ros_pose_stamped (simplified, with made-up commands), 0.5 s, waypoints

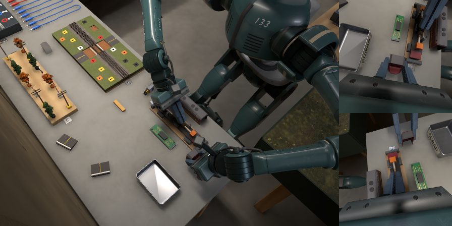R 456 131 58, -11 61 -79, 99 17 0, 4. L 491 263 40, 10 -57 -82, -98 -18 0, 34. Camera 745 473 789, -31 -44 -84, -85 53 4
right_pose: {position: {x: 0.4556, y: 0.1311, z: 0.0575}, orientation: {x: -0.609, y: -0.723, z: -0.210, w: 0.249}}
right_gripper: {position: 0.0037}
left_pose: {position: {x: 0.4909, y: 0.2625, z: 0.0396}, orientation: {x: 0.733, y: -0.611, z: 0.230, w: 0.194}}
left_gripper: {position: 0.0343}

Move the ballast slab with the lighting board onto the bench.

right_pose: {position: {x: 0.4557, y: 0.1313, z: 0.0555}, orientation: {x: -0.609, y: -0.724, z: -0.208, w: 0.249}}
right_gripper: {position: 0.0068}
left_pose: {position: {x: 0.4962, y: 0.2693, z: 0.0168}, orientation: {x: 0.735, y: -0.609, z: 0.231, w: 0.187}}
left_gripper: {position: 0.0257}
